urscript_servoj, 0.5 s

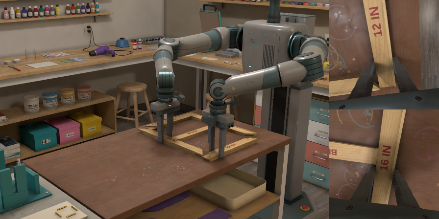R joints 88 9 -102 61 -86 78 -39, 732 -35 817, 0 0 -100, 100 2 0, 40. L joints 91 33 -106 83 92 -75 51, 686 221 818, 0 1 -100, -2 100 1, 40. Torso joints 652. Base. Camera 1909 1297 1510, -63 -72 -30, -75 66 0
servoj([1.5328, 0.1541, -1.7779, 1.0597, -1.5028, 1.3674, -0.6856]) # right
rq_move(176) # right
servoj([1.5959, 0.5733, -1.8578, 1.4550, 1.6138, -1.3053, 0.8911]) # left
rq_move(176) # left
set_torso([0.652])
set_base([0.000, 0.000, 0.0000])

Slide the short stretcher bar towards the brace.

servoj([1.5312, 0.1446, -1.7763, 1.0508, -1.5000, 1.3663, -0.6865]) # right
rq_move(196) # right
servoj([1.5995, 0.5107, -1.8654, 1.4386, 1.6301, -1.2940, 0.9252]) # left
rq_move(196) # left
set_torso([0.651])
set_base([0.000, 0.000, -0.0006])
